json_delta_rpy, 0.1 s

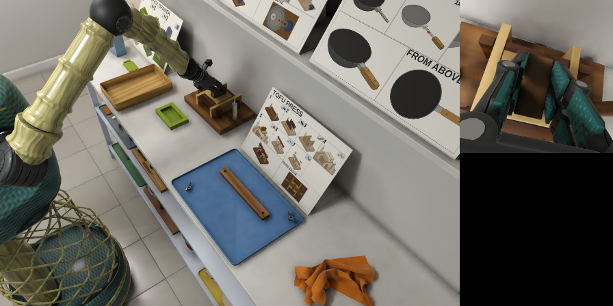R 921 -115 127, 66 -4 -75, -6 -100 0, 29. Base. Camera 69 -1203 1187, 44 52 -73, 76 -65 -1

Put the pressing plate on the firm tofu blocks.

{"arm": {"position": {"x": 0.1, "y": -0.2, "z": -1.6}, "grip": 0.00}}
